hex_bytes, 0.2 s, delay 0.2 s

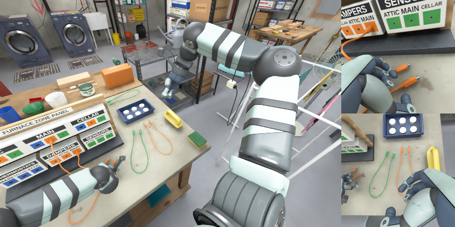R -35 339 442, -44 58 -69, -12 72 68, 20, tips 13 17 91, 14 62 92, 5 37 62, -8 34 55. L -280 662 328, 16 84 52, 95 0 -30, 21, tips 13 -16 91, 14 -63 91, 5 -37 63, -8 -34 56. Base. Head -43 43. Camera 686, 0 69 73, 100 0 0

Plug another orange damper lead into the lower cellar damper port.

800800800800800800BFE8008008008008008008008008008008008008057E6839800800800D498077E47FC8088207FC800800800800800800800800800800800
